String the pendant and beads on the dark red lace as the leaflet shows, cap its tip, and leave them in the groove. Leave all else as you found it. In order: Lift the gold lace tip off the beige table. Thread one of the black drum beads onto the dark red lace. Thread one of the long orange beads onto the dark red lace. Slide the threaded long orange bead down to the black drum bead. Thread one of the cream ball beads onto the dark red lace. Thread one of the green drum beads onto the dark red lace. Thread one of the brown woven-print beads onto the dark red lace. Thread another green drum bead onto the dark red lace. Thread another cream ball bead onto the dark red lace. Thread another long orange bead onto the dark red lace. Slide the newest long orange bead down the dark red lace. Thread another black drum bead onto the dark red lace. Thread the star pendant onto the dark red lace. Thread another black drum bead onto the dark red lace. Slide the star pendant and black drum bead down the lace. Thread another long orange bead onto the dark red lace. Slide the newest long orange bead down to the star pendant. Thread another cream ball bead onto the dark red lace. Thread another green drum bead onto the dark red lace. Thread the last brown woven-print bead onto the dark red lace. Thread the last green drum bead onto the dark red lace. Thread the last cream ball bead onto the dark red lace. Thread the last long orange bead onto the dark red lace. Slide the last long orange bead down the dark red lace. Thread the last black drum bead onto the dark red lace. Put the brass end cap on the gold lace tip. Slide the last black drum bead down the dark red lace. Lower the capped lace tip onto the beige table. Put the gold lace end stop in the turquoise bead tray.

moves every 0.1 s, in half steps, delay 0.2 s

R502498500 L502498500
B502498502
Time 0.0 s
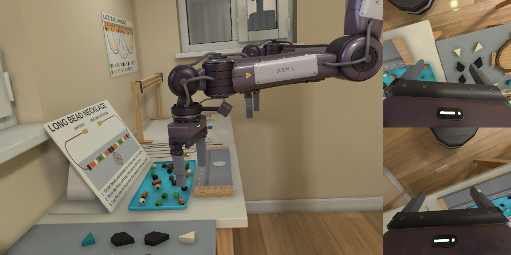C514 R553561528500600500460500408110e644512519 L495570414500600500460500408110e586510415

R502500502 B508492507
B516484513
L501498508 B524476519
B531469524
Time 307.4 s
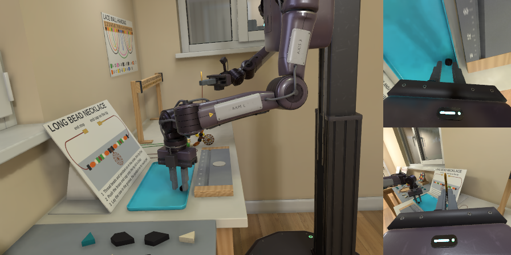C514 R508533580422500437437501578004e622489648 L483602465500600500590500455024e565533462

L502506498
L504502498500500500485
hold
hold
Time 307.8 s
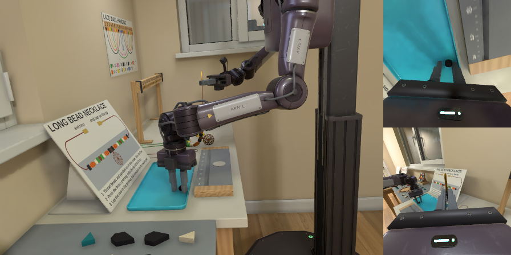C514 R508533580422500437437501578004e622489648 L482604465500600500590500455024e564533460

hold
hold
hold
L502498500
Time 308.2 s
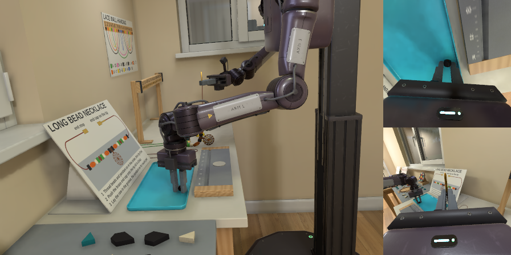C514 R508533580422500437437501578004e622489648 L483604465500600500590500455017e564533460

L500488500
L500476502500500502500
L503458512499504506500
L508446523497510510500
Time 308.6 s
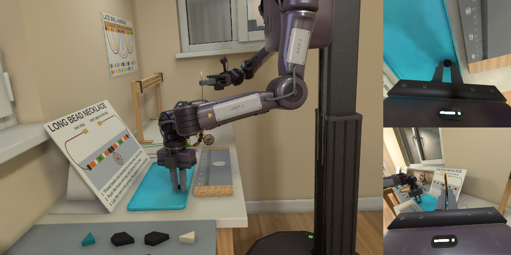C514 R508533580422500437437501578004e622489648 L482602466500600500590501455017e564533461

L512444541498516518500
L516448557497524528500e553504469
L517444573495530535500e561492420
L520440582496532539500e551474389
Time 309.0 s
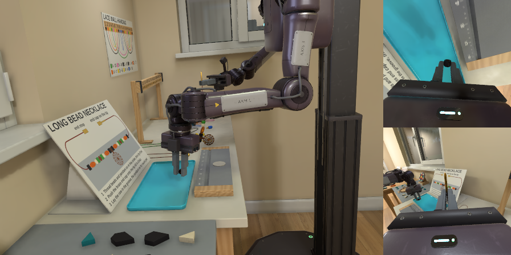C514 R508533580422500437437501578004e622489648 L484591473488599499584510447017e570535467

L521436590498534540500e525452363
L521436592498536540500
L522444580497532534500
L521454568499528530500e447430413
